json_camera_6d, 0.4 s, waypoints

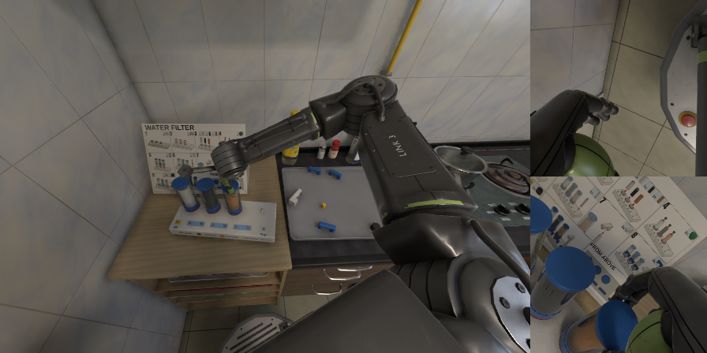R -118 34 593, 0 71 71, -24 -69 69, 48, tips 10 15 124, 25 77 126, 6 78 125, -10 43 56, -22 42 51. L -236 804 543, 54 84 1, 69 -43 -58, 96, tips 15 12 123, 21 -106 124, 4 -106 125, -13 -107 122, -28 -104 102. Base. Head -25 45. Camera 1439, 0 -71 -71
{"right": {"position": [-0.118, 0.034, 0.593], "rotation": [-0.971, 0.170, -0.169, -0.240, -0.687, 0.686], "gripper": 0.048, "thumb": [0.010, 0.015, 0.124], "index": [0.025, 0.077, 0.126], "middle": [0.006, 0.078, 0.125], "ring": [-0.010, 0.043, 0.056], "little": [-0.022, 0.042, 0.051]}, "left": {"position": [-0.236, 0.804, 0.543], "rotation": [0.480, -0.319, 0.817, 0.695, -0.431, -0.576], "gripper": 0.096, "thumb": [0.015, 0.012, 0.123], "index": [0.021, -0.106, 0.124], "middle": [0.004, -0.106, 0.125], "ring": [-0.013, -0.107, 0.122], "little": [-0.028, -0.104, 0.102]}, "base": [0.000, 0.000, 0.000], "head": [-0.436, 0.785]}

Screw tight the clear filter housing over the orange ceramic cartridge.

{"right": {"position": [-0.118, 0.035, 0.593], "rotation": [-0.974, 0.163, -0.160, -0.228, -0.687, 0.690], "gripper": 0.052, "thumb": [0.011, 0.012, 0.124], "index": [0.025, 0.080, 0.126], "middle": [0.006, 0.080, 0.125], "ring": [-0.010, 0.043, 0.056], "little": [-0.021, 0.041, 0.052]}, "left": {"position": [-0.236, 0.804, 0.543], "rotation": [0.480, -0.318, 0.818, 0.695, -0.430, -0.575], "gripper": 0.096, "thumb": [0.015, 0.012, 0.123], "index": [0.021, -0.106, 0.124], "middle": [0.004, -0.106, 0.125], "ring": [-0.013, -0.107, 0.122], "little": [-0.028, -0.104, 0.102]}, "base": [0.000, 0.000, 0.000], "head": [-0.434, 0.785]}
